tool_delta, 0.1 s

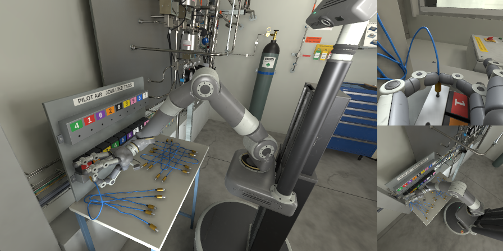R -334 505 487, -54 26 -80, -10 -96 -25, 0, tips 0 -15 158, 30 98 175, 0 6 160, -30 95 176. Camera 1353, 3 45 89, 100 -6 0

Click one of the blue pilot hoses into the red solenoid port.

R498500498500500500501t500509495i500501500m500485491r500500500
